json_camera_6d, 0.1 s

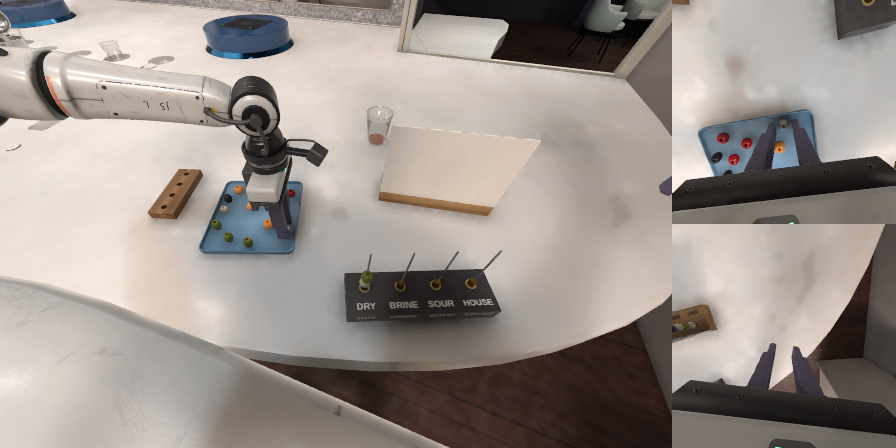R 552 -53 388, 0 63 77, 83 43 -35, 30. L -111 6 536, -1 64 77, -4 77 -64, 30. Base. Head 20 51. Camera 443, 0 -63 -77
{"right": {"position": [0.552, -0.053, 0.388], "rotation": [0.554, -0.646, 0.526, 0.833, 0.428, -0.352], "gripper": 0.030}, "left": {"position": [-0.111, 0.006, 0.536], "rotation": [0.999, 0.037, -0.022, -0.042, 0.770, -0.636], "gripper": 0.030}, "base": [0.000, 0.000, 0.000], "head": [0.347, 0.883]}

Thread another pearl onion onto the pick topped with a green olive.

{"right": {"position": [0.552, -0.053, 0.388], "rotation": [0.554, -0.646, 0.526, 0.833, 0.428, -0.352], "gripper": 0.030}, "left": {"position": [-0.111, 0.009, 0.540], "rotation": [0.999, 0.036, -0.023, -0.042, 0.772, -0.635], "gripper": 0.030}, "base": [0.000, 0.000, 0.000], "head": [0.346, 0.883]}
